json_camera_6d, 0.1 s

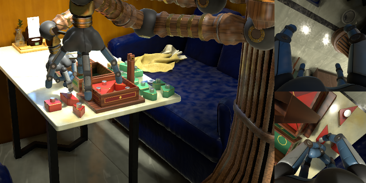R -315 -23 2105, 23 86 46, -90 37 -22, 0, tips 0 13 157, 24 -1 179, 0 -25 113, -25 0 179. L -167 -32 1440, -2 92 39, -21 -39 90, 195, tips 0 110 179, 110 0 179, 0 -110 179, -110 0 179. Base. Camera 895, 2 -92 -39
{"right": {"position": [-0.315, -0.023, 2.105], "rotation": [0.362, 0.364, -0.858, -0.902, 0.368, -0.224], "gripper": 0.000, "thumb": [0.000, 0.013, 0.157], "index": [0.024, -0.001, 0.179], "middle": [0.000, -0.025, 0.113], "ring": [-0.025, 0.000, 0.179]}, "left": {"position": [-0.167, -0.032, 1.440], "rotation": [-0.979, 0.066, -0.195, -0.205, -0.385, 0.900], "gripper": 0.195, "thumb": [0.000, 0.110, 0.179], "index": [0.110, 0.000, 0.179], "middle": [0.000, -0.110, 0.179], "ring": [-0.110, 0.000, 0.179]}, "base": [0.000, 0.000, 0.000]}

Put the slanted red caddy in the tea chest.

{"right": {"position": [-0.316, -0.016, 2.108], "rotation": [0.362, 0.367, -0.857, -0.904, 0.364, -0.225], "gripper": 0.000, "thumb": [0.000, 0.014, 0.157], "index": [0.024, -0.001, 0.179], "middle": [0.000, -0.026, 0.114], "ring": [-0.024, 0.001, 0.179]}, "left": {"position": [-0.166, -0.033, 1.440], "rotation": [-0.979, 0.066, -0.194, -0.205, -0.385, 0.900], "gripper": 0.195, "thumb": [0.000, 0.110, 0.179], "index": [0.110, 0.000, 0.179], "middle": [0.000, -0.110, 0.179], "ring": [-0.110, 0.000, 0.179]}, "base": [0.000, 0.000, 0.000]}
